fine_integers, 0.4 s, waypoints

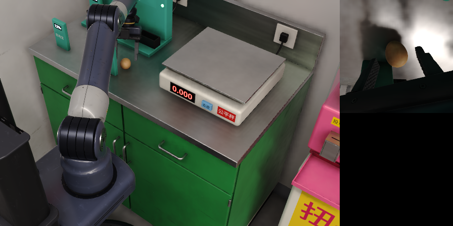R 547 279 43, -35 -21 -91, 54 -84 -1, 67. Camera -428 -644 1049, 58 42 -70, 60 -80 2
54690,27854,4291,28469,8467,-6158,6750

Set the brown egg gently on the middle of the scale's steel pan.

53774,27320,2061,28470,8459,-6092,6450
